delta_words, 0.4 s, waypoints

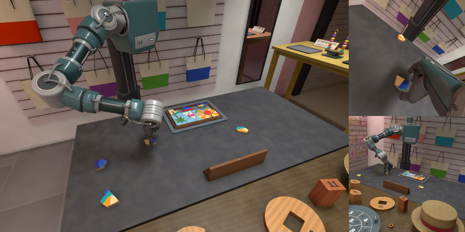R -124 526 589, 0 100 0, -25 0 97, 34, tips 15 13 124, 15 80 126, 7 43 74, -10 40 66, -21 39 60. Base. Camera 562, -2 58 82, 100 3 0

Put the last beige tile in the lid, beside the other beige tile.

R left 1 down 11 tipaway 0 close 8t500505500i500495500m500500500r500500499l500501499 B500500500
